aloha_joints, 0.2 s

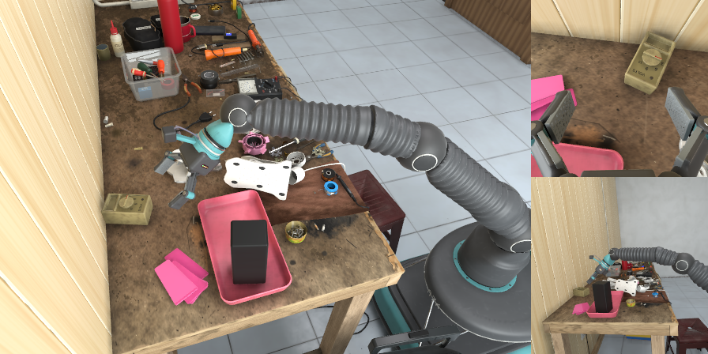R joints 21 46 41 27 51 140, 898 -228 115, 75 9 -65, 15 -99 4, 96. Torso joints 135. Camera 879 366 765, -23 -64 -73, -95 30 3
[0.359, 0.803, 0.715, 0.472, 0.881, 2.451, 1.00, 0.135]

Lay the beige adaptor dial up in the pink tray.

[0.340, 0.807, 0.761, 0.388, 0.704, 2.611, 1.00, 0.135]
